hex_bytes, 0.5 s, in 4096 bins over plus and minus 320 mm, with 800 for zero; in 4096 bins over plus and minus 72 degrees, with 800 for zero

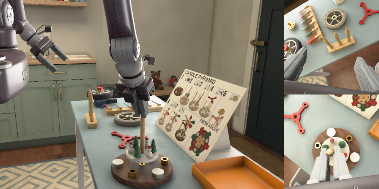R 4 253 756, 21 88 43, 90 0 -43, 13. L -367 170 1166, 66 73 17, -19 38 -90, 94. Base. Camera 459, 1 26 97, 100 -2 0

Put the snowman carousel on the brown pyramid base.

7A57FF8A0800800800FFF800800800800800800000800800800
